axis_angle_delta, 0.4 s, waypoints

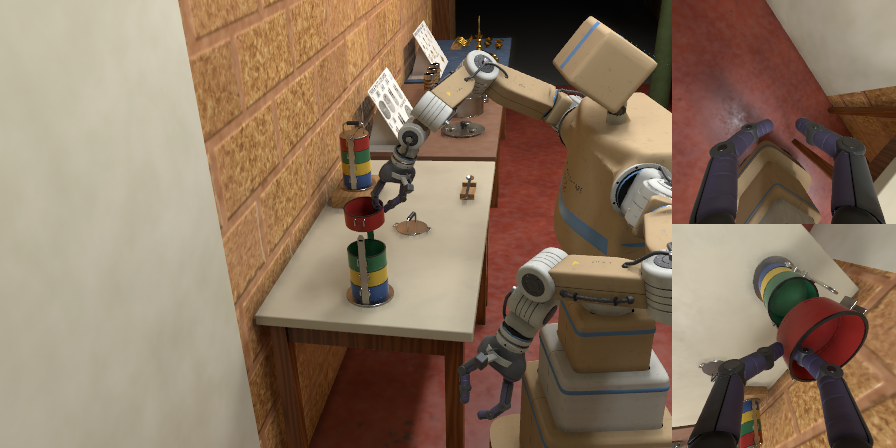R 536 -166 995, 37 -20 -91, 90 31 30, 0, tips 0 -7 145, 0 6 146. L 385 437 860, 43 4 -90, 64 -71 28, 25, tips 0 21 145, 0 -20 146. Base. Camera 527 1396 1722, 8 -89 -44, -100 -4 -9

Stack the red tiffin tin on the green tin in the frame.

right position: 0.1 0.5 -1.6; rotation: 0.18 -0.97 -0.13 0.7; thumb: 0.0 1.9 -1.0; index: 0.0 -3.3 -2.3
left position: 0.0 0.0 0.0; rotation: 0.98 -0.19 0.01 0.1; gripper: 2.5; thumb: 0.0 0.1 0.0; index: 0.0 0.0 0.0
base: 0.0 0.0 0.0
